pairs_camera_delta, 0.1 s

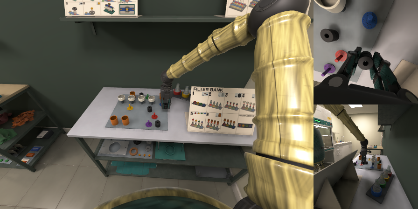R 67 5 865, 0 77 64, 100 -1 2, 34. Base. Head -13 40. Camera 645, 0 -76 -65

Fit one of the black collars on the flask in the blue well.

position x=+19 y=-42 z=+26 rotation rx=+0.4 ry=+0.1 rz=+0.0 grip=-7 | base forward=+0 left=+0 turn_left=+0.0
